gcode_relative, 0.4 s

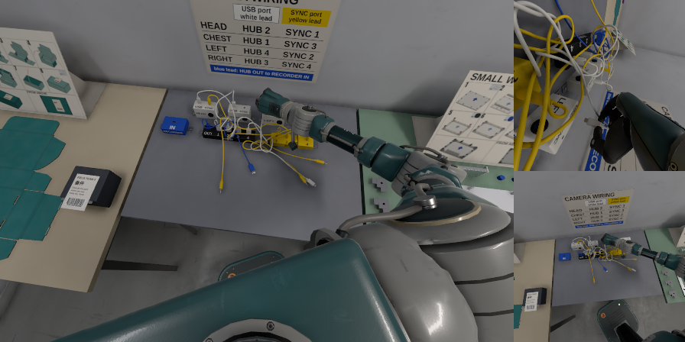R 639 -244 111, 82 -32 -47, 39 92 4, 2, tips 18 34 106, 18 58 108, 6 45 62, -10 43 56, -22 42 51. Base. Head -18 65. Camera 110 -23 741, 39 -13 -91, -31 -95 0

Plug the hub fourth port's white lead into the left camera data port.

G91 G1 X2.4 Y-0.5 Z-5.7 A0.0 B0.0 C0.0 S0.0
M100 (thumb) -0.6 -1.0 1.0
M100 (index) 0.0 1.1 0.1
